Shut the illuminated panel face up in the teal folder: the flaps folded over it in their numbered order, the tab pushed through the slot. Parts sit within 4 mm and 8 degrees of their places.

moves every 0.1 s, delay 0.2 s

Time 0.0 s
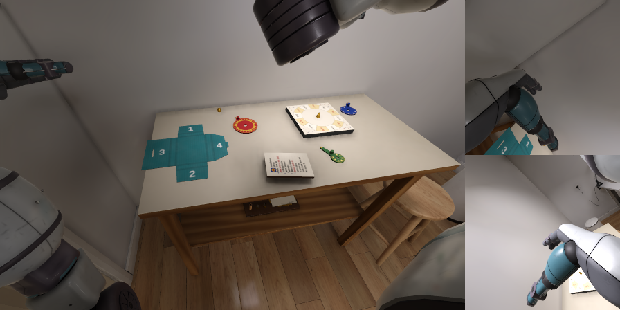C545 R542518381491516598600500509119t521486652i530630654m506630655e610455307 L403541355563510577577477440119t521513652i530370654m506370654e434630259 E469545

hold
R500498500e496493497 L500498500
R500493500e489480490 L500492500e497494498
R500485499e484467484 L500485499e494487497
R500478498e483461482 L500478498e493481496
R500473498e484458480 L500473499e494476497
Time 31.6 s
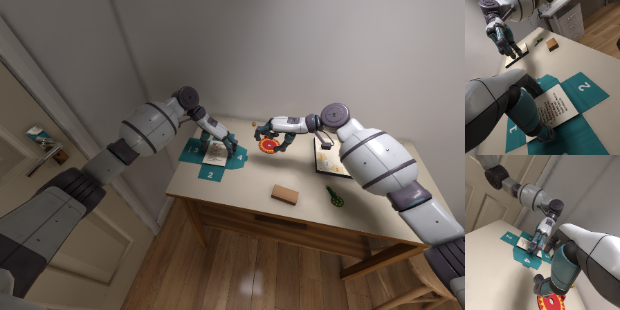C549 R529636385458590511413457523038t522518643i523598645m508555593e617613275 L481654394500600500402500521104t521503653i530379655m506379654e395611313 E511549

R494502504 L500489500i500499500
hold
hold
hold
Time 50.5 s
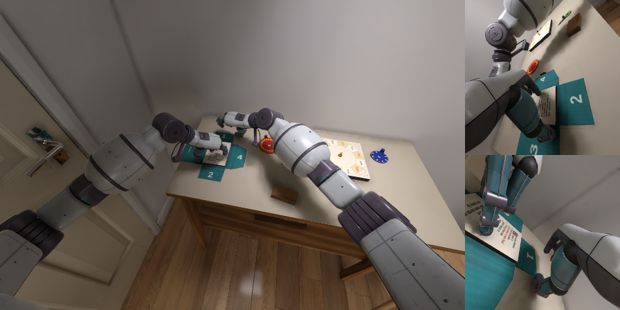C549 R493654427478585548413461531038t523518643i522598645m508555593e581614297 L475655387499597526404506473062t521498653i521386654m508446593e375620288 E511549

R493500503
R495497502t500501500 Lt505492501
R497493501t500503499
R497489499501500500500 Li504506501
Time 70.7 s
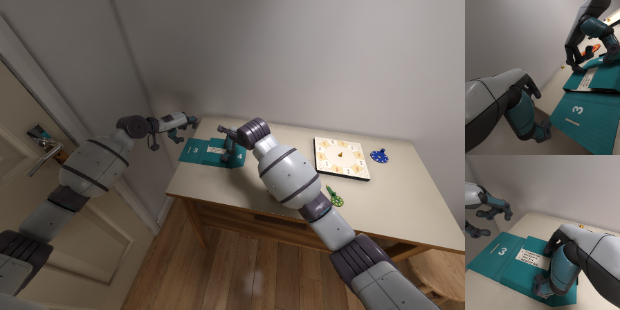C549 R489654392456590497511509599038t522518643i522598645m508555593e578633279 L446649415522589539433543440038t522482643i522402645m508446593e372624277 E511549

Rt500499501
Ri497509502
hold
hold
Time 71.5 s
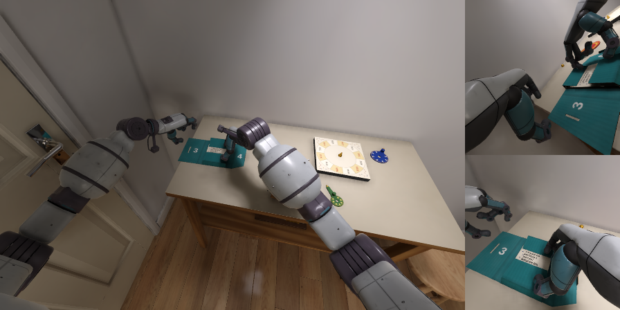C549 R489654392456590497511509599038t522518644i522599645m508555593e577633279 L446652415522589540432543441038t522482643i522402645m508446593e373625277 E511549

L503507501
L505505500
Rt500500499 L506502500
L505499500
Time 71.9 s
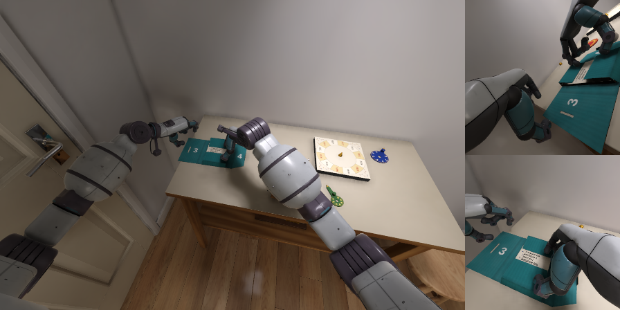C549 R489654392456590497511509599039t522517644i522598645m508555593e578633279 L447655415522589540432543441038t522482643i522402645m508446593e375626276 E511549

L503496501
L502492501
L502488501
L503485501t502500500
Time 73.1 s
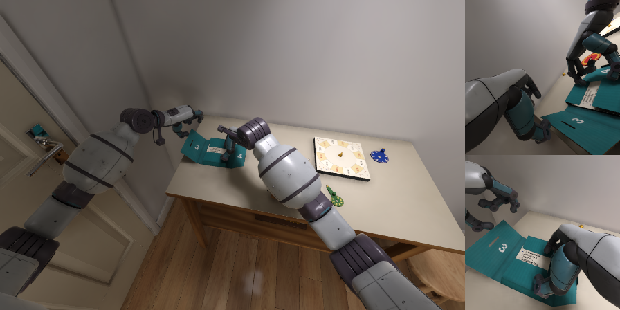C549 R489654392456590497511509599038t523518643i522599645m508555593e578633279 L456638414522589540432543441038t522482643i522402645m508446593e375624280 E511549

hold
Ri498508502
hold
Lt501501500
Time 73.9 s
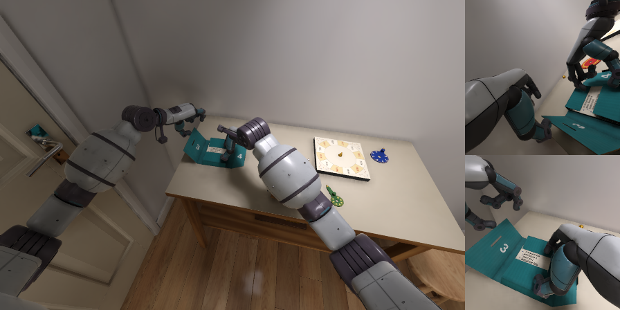C549 R489654392456590497511509599038t522518643i522598645m508555593e577633279 L456637413522589539432543440038t524482643i522402645m508446593e375624280 E511549

L485509500489491497500t499500500
L486512500487490496500
L486513501486490495500t499500500
L486514501485489495500
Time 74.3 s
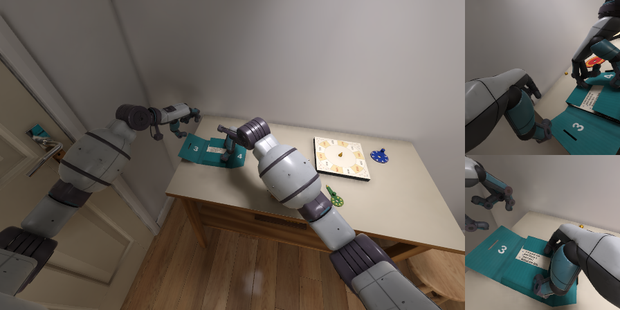C549 R489654392456590497511509599038t522518643i522598645m508555593e577633279 L450639412523593530441538429038t523482643i522402645m508446593e374624280 E511549

L486514501485489496500
L486514500485489496500
Rt500500499 L487514500486489496500
L487515499486489495500
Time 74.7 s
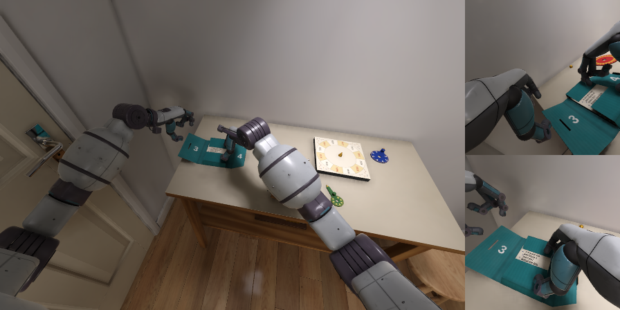C549 R489654392456590497511509599038t522518643i522598645m508555593e577633279 L445644411526595514455525414038t522482643i522402645m508446593e375624280 E511549

Ri498508501 L490517497486490494500
L491520495486490493500
Rt499501500 L493522494487490493500
L495522494487490493500
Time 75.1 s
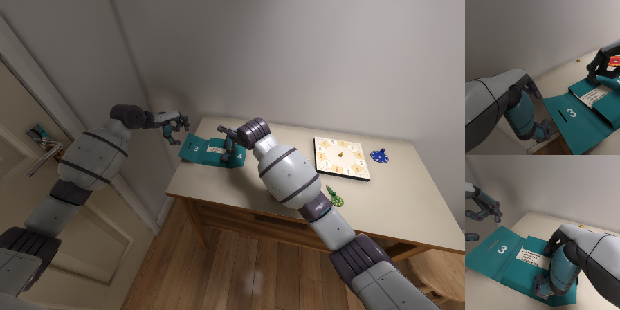C549 R489654392456590497511509599039t522518643i522599645m508555593e577633279 L441650409534594500470511405038t522482643i522402645m508446593e376625280 E511549

L500518492489492492500
Rt499500501 L507513490492495490500
L515508489495497489500e510513488
L520503490497499489500e512514490
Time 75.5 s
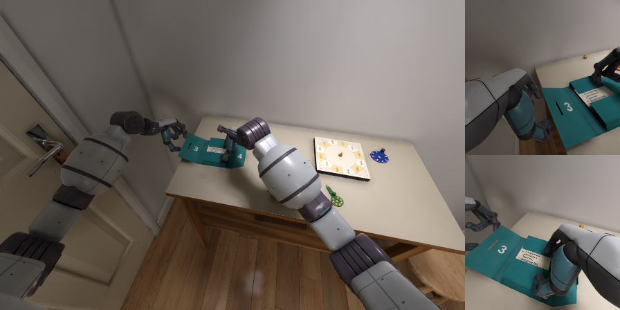C549 R489654392456590497511509599038t522518643i522599644m508555593e577633279 L441657405545589491481500402038t522482643i522402645m508446593e378628277 E511549

L525500492498500491500
Rt500499500 L527500494499500494500
Ri498507502 L526500497
L522501498
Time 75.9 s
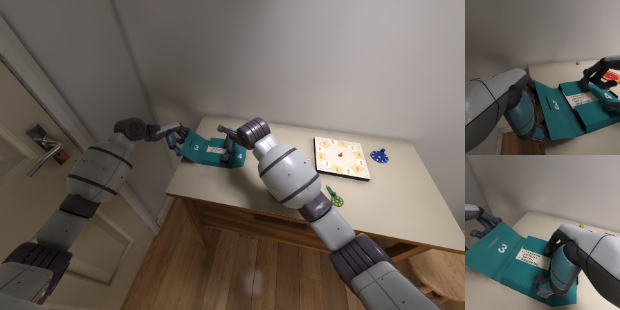C549 R489654392456590497511509599038t522518643i522599644m508555593e577633279 L451656401556582489482499402038t522482643i522402645m508446593e383633274 E511549

L518497498500501501500
L515493499
L514489499500500502500
Rt500499500 L515487499500500503500
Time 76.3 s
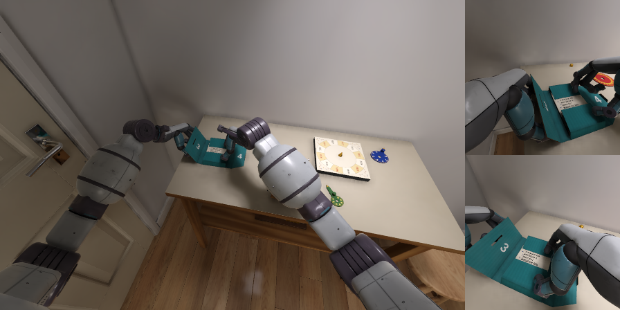C549 R489654392456590497511509599038t522518643i522598645m508555593e577633279 L458655399556582489482499402038t522482643i522402645m508446593e385635275 E511549

L519489498501500505500
L522491497501500505500t502500500
L524496496501500506500
L524498497501500507500t501500500
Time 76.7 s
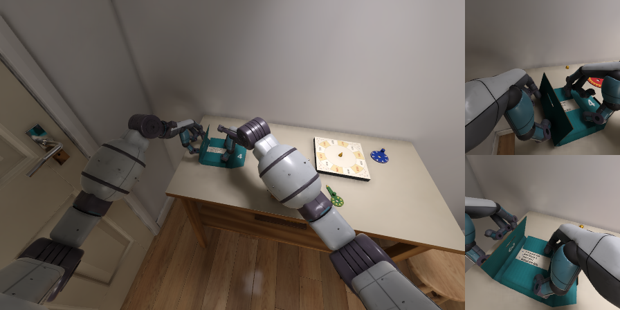C549 R489654392456590497511509599038t522518643i522598645m508555593e578633279 L465650398551585490482499402038t522482643i522402645m508446593e387634277 E511549

R500506500 L519502498501500507500
R500502500 L514503499500500505500
R504498501499500499500i498507502 L507504500
R509496503500499499500
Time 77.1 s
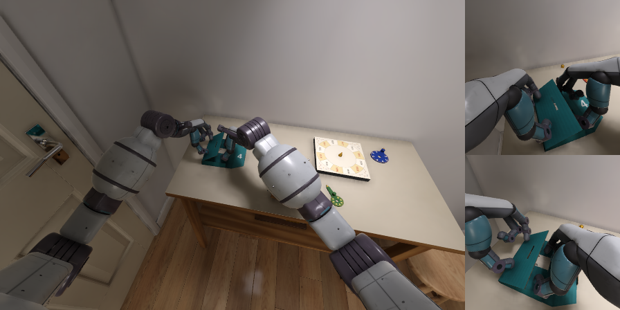C549 R489653392456590496511509599039t522518643i522599645m508555593e577633279 L473650397544589491483499401038t523482643i522402645m508446593e390635280 E511549

R515493504504497496500 L500501500500501500500t499500500
R517491505509495494500i499500500 L500501500
R518490505512493492500i499498499 L501502500
R518490505513492491500i500495498e523492497 L501505499500500501500
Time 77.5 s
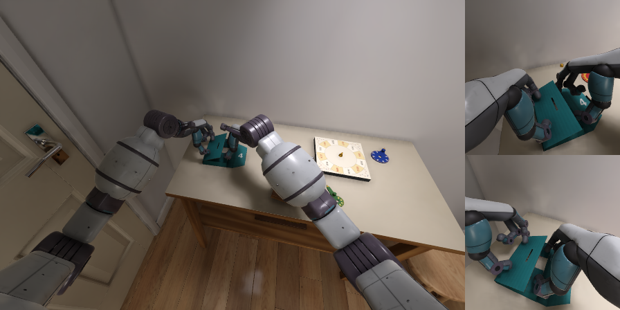C549 R494650393461592500508503600042t522517643i521605647m508555593e582631278 L473650397543590491482499402038t522482643i522402645m508446593e391635280 E511549

R517490505512493491500i501494498e522491498 L501507499
R515492505511494493500 L501508500500500501500
R511497504508494494500 L501509500500500501500
R507500504507494495500 L501509500
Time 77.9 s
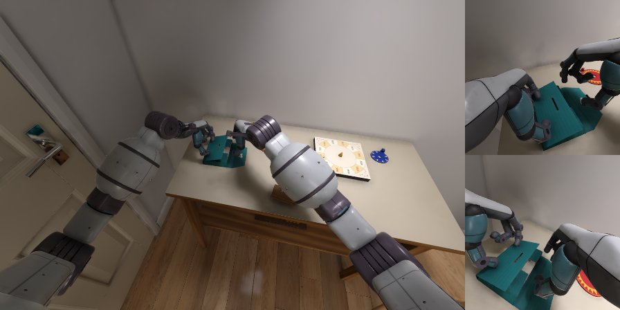C549 R501647396471595513497486599039t522517643i522599645m508555593e590629278 L474652397542590491482499402038t522482643i522402645m508446593e391635280 E511549

R506501505508492494500 L500508500
R507503506509490493500 L500509500
R509503508510489492500
R510504508511488492500
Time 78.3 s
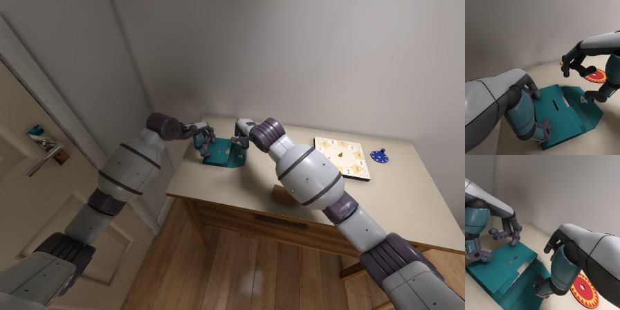C549 R504647398478595521485475596039t522517643i522599645m508555593e595627277 L474653397542590492482499402038t523482643i523402645m508446593e391636280 E511549

R509504508511488492500
R510503508511488492500
R509503508511488492500
R510504508511489492500
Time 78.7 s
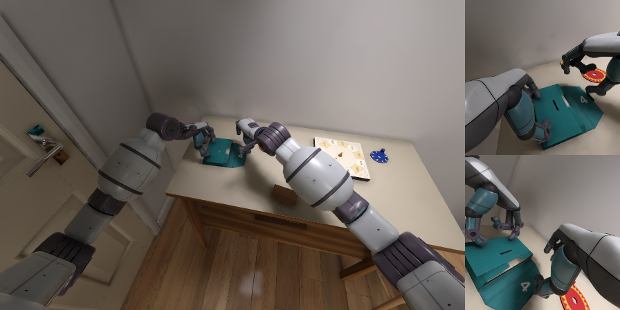C549 R508648402485593533466464587039t522517643i522599645m508555593e601623277 L474653397542590491482499402038t523482643i523402645m508446593e391635280 E511549

R508503507509490493500 Li499499500
R507502506507492495500
R504502504
hold
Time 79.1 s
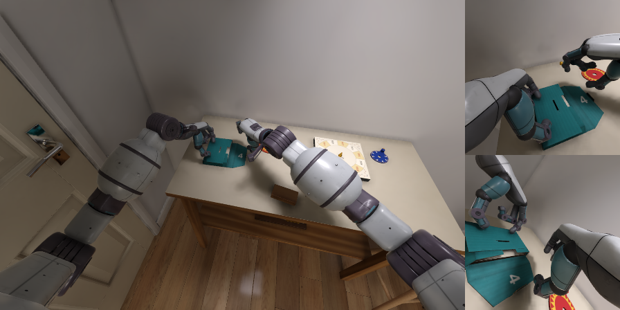C549 R511648404489589543451457576039t522517643i522599645m508555593e607619277 L474653397542590491482499402038t523482643i523402644m508446593e391635280 E511549

R500501501500500500500 Lt498500500i498500501
hold
hold
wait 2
R499501501
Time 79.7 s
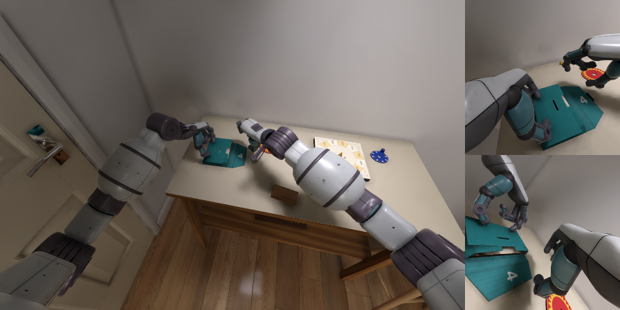C549 R512648405489589544450456575039t522517643i522599645m508555593e608619277 L474653397542590492482500402038t523482643i522402645m508446593e391635280 E511549

Lt498500501
Li499499501
R499501502
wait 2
R497501497497502501500
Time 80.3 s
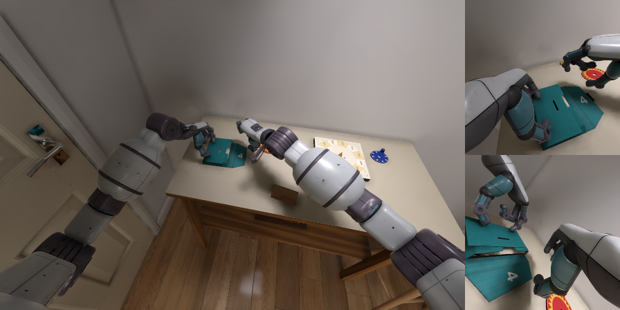C549 R511648405489589544450456575039t522517643i522599645m508555593e607619277 L474653397542590492482499402038t523482643i522402645m508446593e391635280 E511549

R494501494493505503500
R489500490489509505500
R488500489486511506500e486507503
R486500487485511507500e486506504
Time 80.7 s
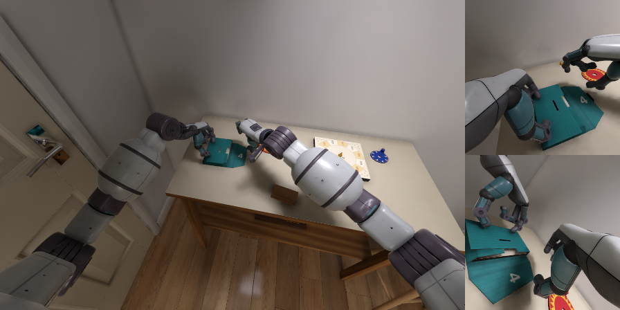C549 R510648403488591539454460579039t522517643i522599645m508555593e605621277 L474653397542590492482499402038t523482643i522402645m508446593e391635280 E511549

R488499488486511507500 Lt497500500i498498500
R487501487485511506500
R487501487485511506500t500501500
R486500487485511506500 L500509500
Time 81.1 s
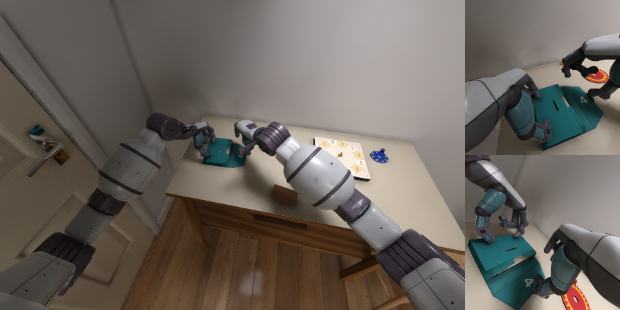C549 R505648396484596523471473592039t522517643i522599645m508555593e599624278 L474653397542590492482499402038t522482643i522402645m508446593e391635280 E511549

R488502487486511506500
R487502488486512507500
R488504489487512507500 Li498498501
R486505490488512508500
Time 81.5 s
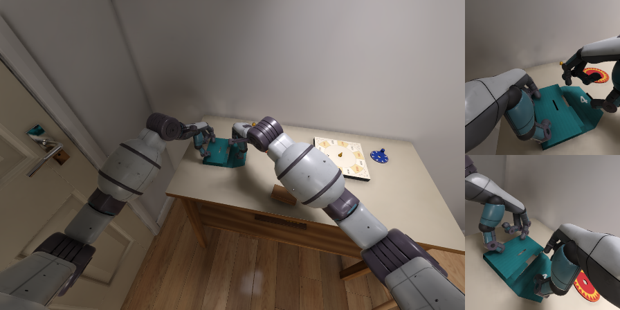C549 R500648390477597506487491599038t522518643i522599645m508555593e592627279 L474653397542590492482499402038t522482643i522402644m508446593e391636280 E511549

R487507491490512509500e485510497
R487509492491511508500
R490510494493509506500
R493510496496506504500 Lt497500501
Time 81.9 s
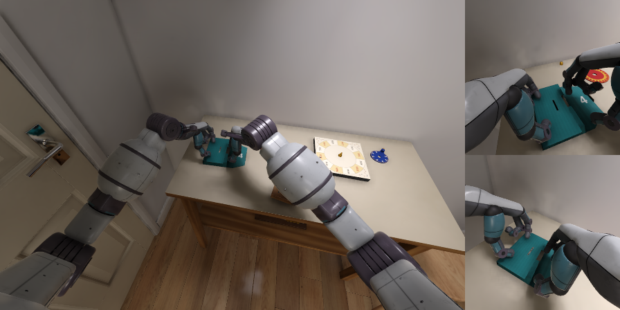C549 R494650385466594496504506600038t522518643i522599645m508555593e586631278 L474653397542590492482499402038t522482643i522402645m508446593e391636280 E511549

R496511497
R498507496
R498507494
R497506492
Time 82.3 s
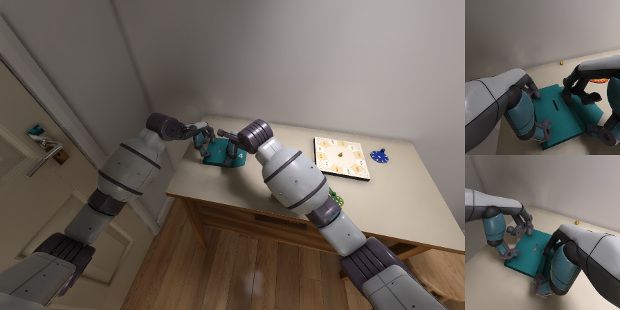C549 R491652383461592495511511599038t522518643i522599644m508555593e583633276 L474653397542590492482499402038t522482643i522402645m508446593e391636280 E511549

R497506493i500498501 Lt498501501
R498501495i500498500
R498502496
R498502497
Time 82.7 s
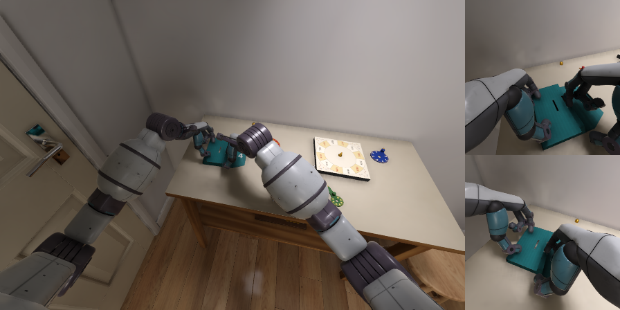C549 R491653380461592495512511599039t522518643i522601645m508555593e583635274 L474653397542590492482499402038t522482643i522402645m508446593e391635280 E511549

Ri500497500
hold
Ri501496500
Ri501495500
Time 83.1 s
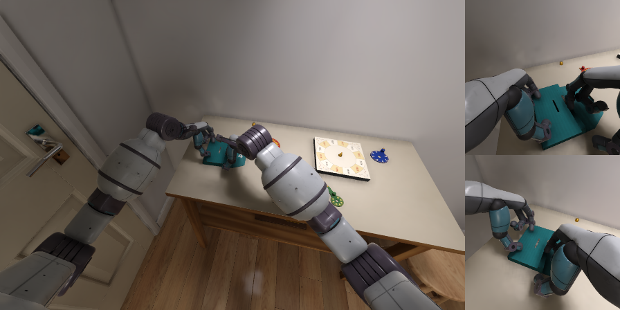C549 R491653379461592494511511599039t522518643i522600645m508555593e584635273 L474653397542590492482499402038t522482643i522402645m508446593e391635280 E511549

hold
Lt497501500
hold
Ri501496499
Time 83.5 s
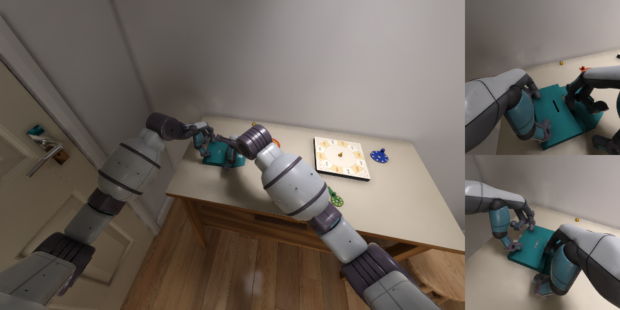C549 R491653379461592494511511599038t522518643i522599645m508555593e584635273 L474653397542590492482499402038t522482643i522402645m508446593e391635280 E511549

hold
hold
R499501500
hold
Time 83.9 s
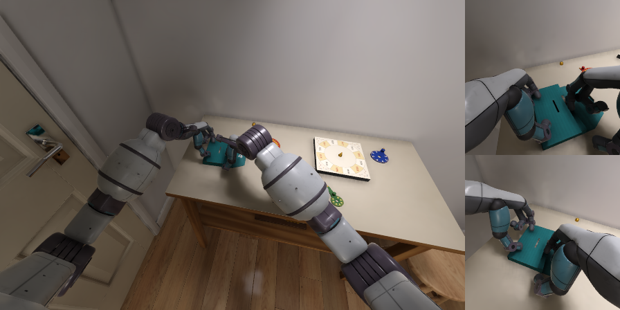C549 R491654379461592494511511599038t522518643i522598645m508555593e584635273 L474653397542590492482499402038t522482643i522402645m508446593e391635280 E511549

R499500502
R500499505
R502497507 Lt498501501
R503494509i500498500
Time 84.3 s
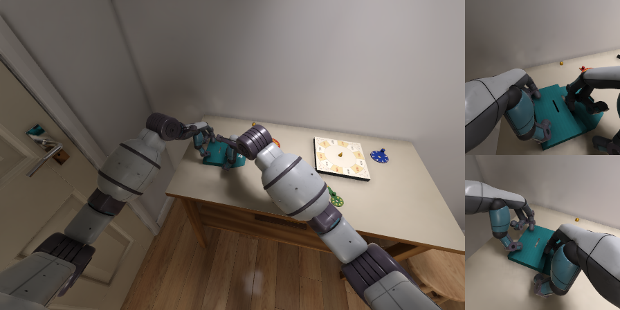C549 R491653379461592494511511599037t522518643i523598644m508555593e583635274 L474653397542590492482499402038t522482643i522402645m508446593e391635280 E511549

R505492508
R505490507i499502501
R506493507501498498500i499503501
R507496509504496497500
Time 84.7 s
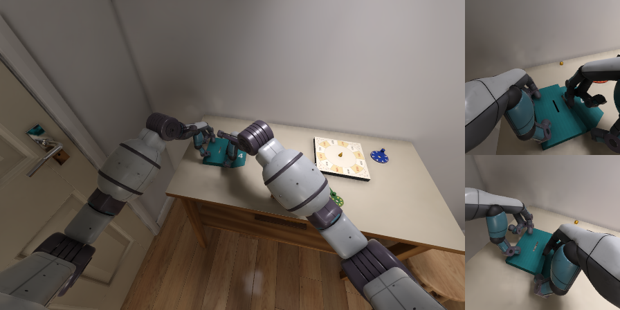C549 R492651381461592494511511599036t522518643i523595644m508555593e584633276 L474653397542590492482499402038t522482643i522402645m508446593e391635280 E511549

R509498512507493494500
R512498515510491492500
R514497518511490491500e517487506 Li499497500
R515498519511490491500e518487505
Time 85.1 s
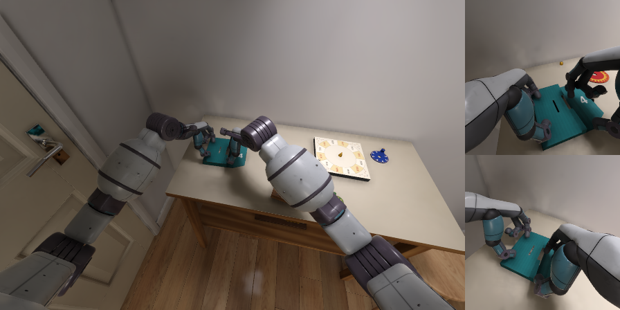C549 R495648385467594498505504600038t522518643i522598645m508555593e587630278 L474653397542590492482499402038t522482643i522402645m508446593e391635280 E511549

R515497519512490491500
R515498518512489491500
R515498517512489491500
R514498517511489491500
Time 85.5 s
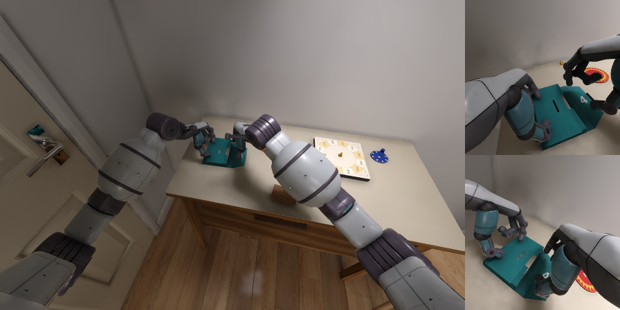C549 R502647393479597510490488599038t522518643i522598645m508555593e594625280 L474653397542590491482499402038t522482643i522402644m508446593e391635280 E511549

R513500516512489492500
R511501515512489493500
R510505511512489495500 Li499498501
R508504510512488496500
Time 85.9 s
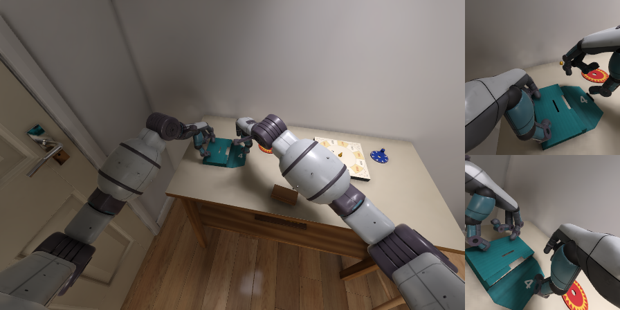C549 R508646400488597523472474593038t522518643i522598645m508555593e600621280 L474653397542590491482499402038t522482643i522402644m508446593e391635280 E511549

R507507508512487496500
R506506509512488496500
R505506507509490497500
R504504505506493499500
